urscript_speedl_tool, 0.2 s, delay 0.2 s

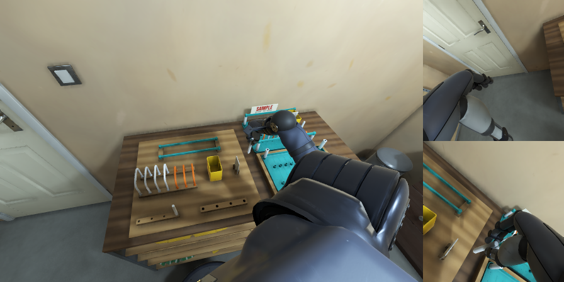R 171 547 480, -1 100 0, -26 0 96, 3, tips 15 37 125, 24 55 125, 7 55 125, -10 39 63, -22 39 57. L -464 329 -31, 0 100 0, 66 0 -75, 96, tips 15 12 123, 21 -106 124, 4 -106 125, -13 -107 122, -28 -104 102. Base. Head -41 49. Camera 758, 0 75 66, 100 0 0

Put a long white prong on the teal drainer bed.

speedl(in_tool([-0.277, -0.023, -0.009, 0.00, -0.01, 0.48]), a=5) # right
rq_move(255) # right
set_thumb([0.000, 0.000, 0.000]) # right
set_index([0.000, 0.000, 0.000]) # right
set_middle([0.000, 0.000, 0.000]) # right
set_ring([0.000, 0.000, 0.000]) # right
set_little([0.000, 0.000, 0.000]) # right
speedl(in_tool([0.000, 0.000, 0.000, 0.00, 0.00, 0.00]), a=5) # left
rq_move(0) # left
set_thumb([0.000, 0.000, 0.000]) # left
set_index([0.000, 0.000, 0.000]) # left
set_middle([0.000, 0.000, 0.000]) # left
set_ring([0.000, 0.000, 0.000]) # left
set_little([0.000, 0.000, 0.000]) # left
set_base([0.000, 0.000, 0.00])
set_head([0.00, 0.00])
